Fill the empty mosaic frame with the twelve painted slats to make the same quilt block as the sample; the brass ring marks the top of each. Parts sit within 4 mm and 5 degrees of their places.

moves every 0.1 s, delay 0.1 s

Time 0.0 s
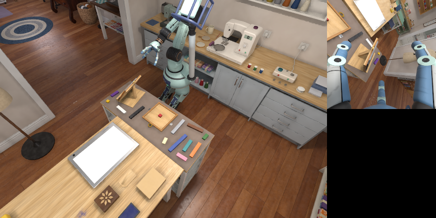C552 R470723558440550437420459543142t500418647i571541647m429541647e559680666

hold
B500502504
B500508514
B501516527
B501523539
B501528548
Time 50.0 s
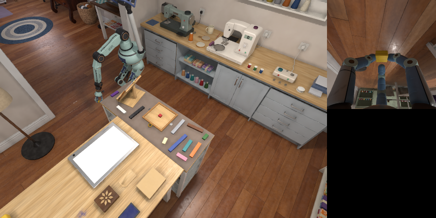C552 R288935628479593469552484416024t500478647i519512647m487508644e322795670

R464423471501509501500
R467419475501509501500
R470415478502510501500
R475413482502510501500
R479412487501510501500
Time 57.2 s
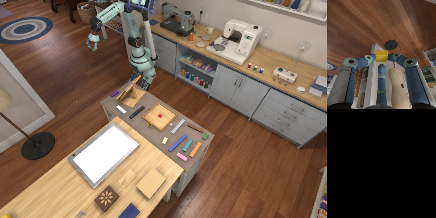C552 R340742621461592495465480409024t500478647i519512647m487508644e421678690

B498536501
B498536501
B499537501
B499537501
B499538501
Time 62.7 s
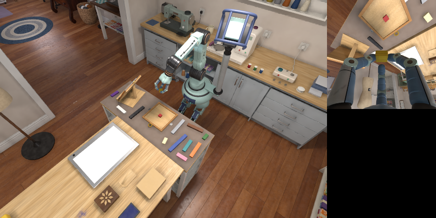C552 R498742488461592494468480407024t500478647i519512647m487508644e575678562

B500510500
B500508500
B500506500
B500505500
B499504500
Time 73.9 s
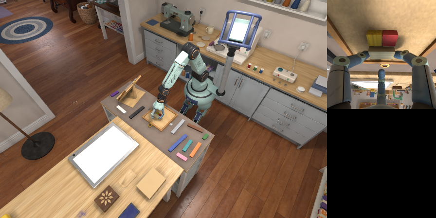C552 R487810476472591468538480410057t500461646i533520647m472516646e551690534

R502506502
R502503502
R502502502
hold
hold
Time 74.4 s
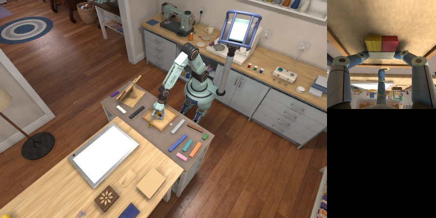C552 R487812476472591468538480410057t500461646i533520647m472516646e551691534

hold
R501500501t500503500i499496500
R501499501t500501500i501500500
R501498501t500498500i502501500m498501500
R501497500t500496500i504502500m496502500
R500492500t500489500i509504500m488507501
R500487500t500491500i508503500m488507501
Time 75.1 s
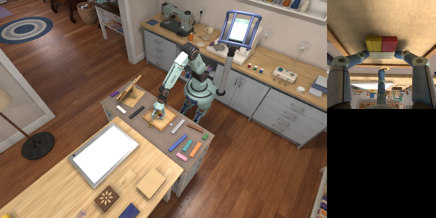C552 R488811477472591468538480410063t500458647i536522647m469518646e552690534

R503481499500498500500t500495500
R509477496501496500500i502500500
R520479491500491500500m498501500
R532485485500486499500
R544493480500480499500
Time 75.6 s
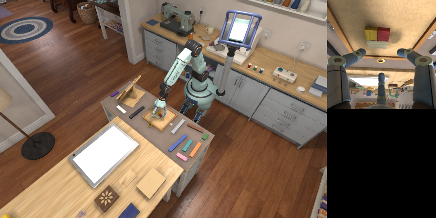C552 R494801474475591466547480414081t500451647i542524647m459524647e559685539

R552498476500476500500
R557500474500474500500
R557500473500473499500
R558500473500473499500
R559500473500473499500
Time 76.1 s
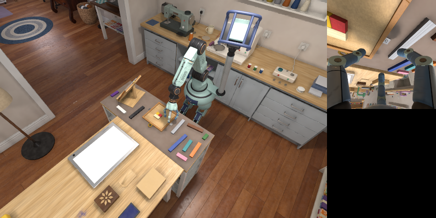C552 R520799462491591460577481439081t500451647i542524647m458524647e564684539

R558500473499474499500
R559500472499473498500
R558500473500473498500
R559500472500473499500
R559501472500473499500
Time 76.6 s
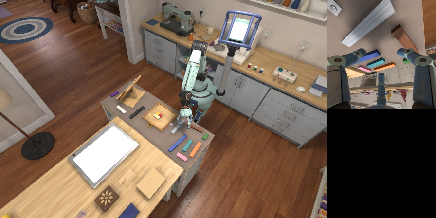C552 R556799446514591461597480489081t500451647i542524647m458524647e568686532

R556502473500474499500
R551504475499476499500
R544506479499480499500
R531507485500486499500
R518506491500491499500
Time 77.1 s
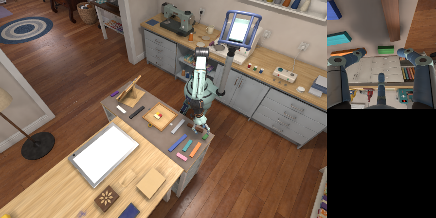C552 R583801434529591471593480530081t500451647i542524647m458524647e571691520

R509503496
hold
hold
hold
R502501498
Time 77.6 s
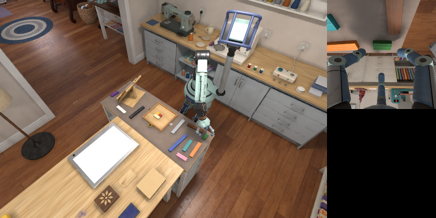C552 R587803432531591472591479535081t500451647i542524647m458524647e571692518

R504503496
R507508495500501500500
R508514495500502500500
R507519496
R505521496500501500500
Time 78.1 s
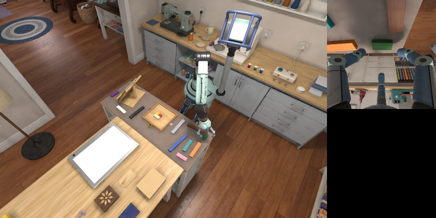C552 R590807430531591472592479533081t500451647i542524647m458524647e572695514

R503517498
R501512500
R500506501
hold
hold
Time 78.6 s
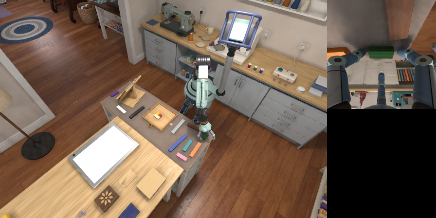C552 R591814429531591472592479533081t500451647i542524647m458524647e572697511

Rt500506500i495497500m505497500
Rt500512500i490494500m510494500
Rt500512500i490494500m510494500
Rm506497500
Rt500503499i496497499m504498499
Rt500503499i495496498m504498499
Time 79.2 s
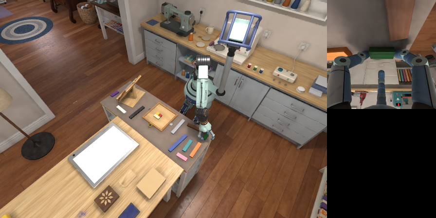C552 R591814429531591472592479533061t500462647i534521647m468518647e572697511

Rt500506499i493494498m505497499
R500494500
R499487500t500506499
R496479501
R491476502
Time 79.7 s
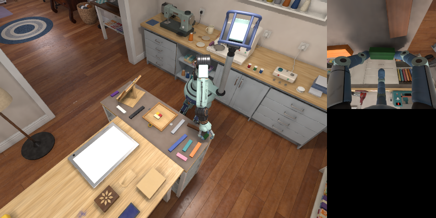C552 R590810429531591472592479533056t500462647i533521647m473516646e572695514

R479479504
R466484507500499500500i495493499
R453491510
R444497512500499500500
R439500513500498500500
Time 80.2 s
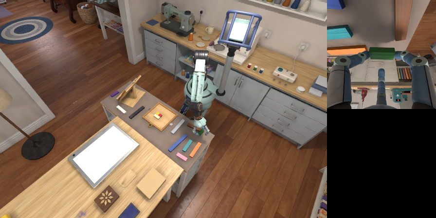C552 R573801433531591472592479534056t500462647i533521647m473515646e566692520

R440501513
R446502511501499501500
R454503509501499501500i496492499
R467504507
R480503504
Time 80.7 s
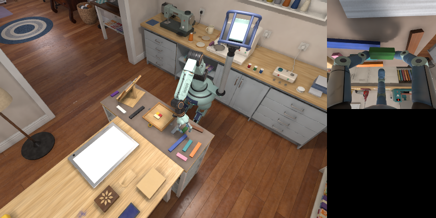C552 R544802439532591473591479536056t500462647i533520647m473515646e556695520

R491501502
hold
hold
hold
B500499500
B500495500
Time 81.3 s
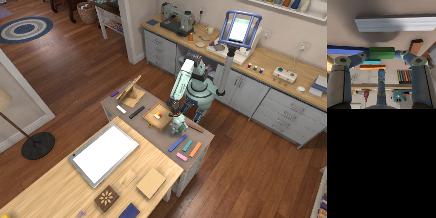C552 R541803440532591473591479536056t500462647i534520647m473515646e555696519

B500490500
B500484500
B500478500
B500474500
B500471500
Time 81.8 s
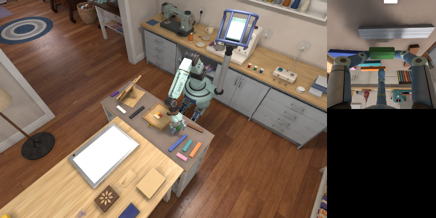C552 R535803445532591473591479536056t500462647i534520647m473515646e548696526

B500468500
B500466500
B500465500
B500464500
B500464500
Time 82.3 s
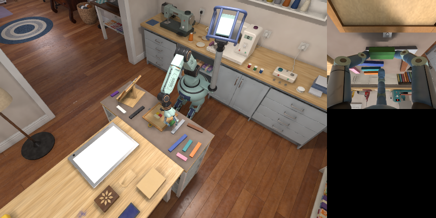C552 R521803457532591473591479536056t500462647i534520647m473515646e534696538

B500466500
B500468500
B500472500
B500476500
B500479500
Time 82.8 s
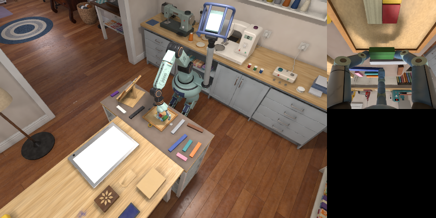C552 R507803468532591473591479536056t500462647i534520647m473515646e521696549

B500484500
B500489500
hold
hold
hold
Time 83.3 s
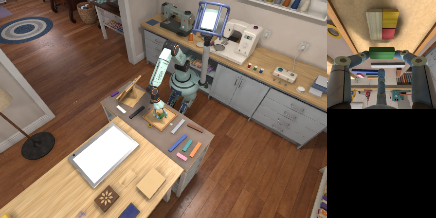C552 R502802473532591473591479536056t500462647i534520647m473515646e517696552

hold
hold
hold
hold
R500510500
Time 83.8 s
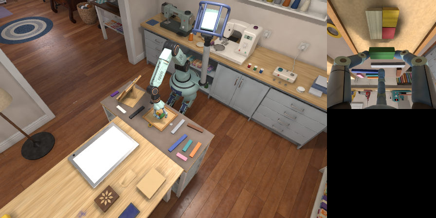C552 R503803472532591473591479536056t500462647i534520647m473515646e518696552

R499519501
R499519501
R499514501
R498510501
R497506502
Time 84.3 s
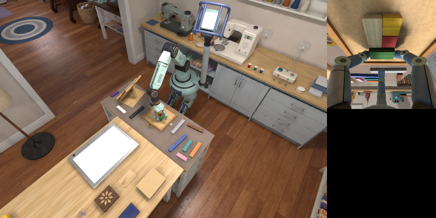C552 R502810473532591473591479536056t500462647i534520647m473515646e516698549

R498503502
R498502502
hold
hold
hold
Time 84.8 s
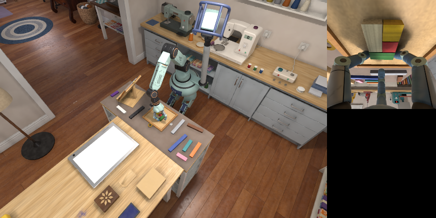C552 R502812473532591473591479536055t500462647i532521647m473515646e515699549

Rt500503499i498496499
R499499501t500499500i501500500
R499498501t500498500i502501500m498501500
R499497500t500496500i504501500m496502500
R498493500t500490500i509504500m488507501
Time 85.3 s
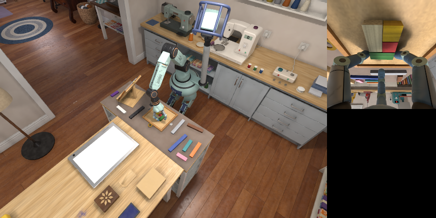C552 R501811473532591473591479536059t500460647i534522647m472516646e515699549

R495487499500501500500t500479500i519509500m478513501
R486479498500503500500t500478500i520510500m476514501
R475472498500506500500i514506499
R464469499500513499500m491505499
R456468500500518499500
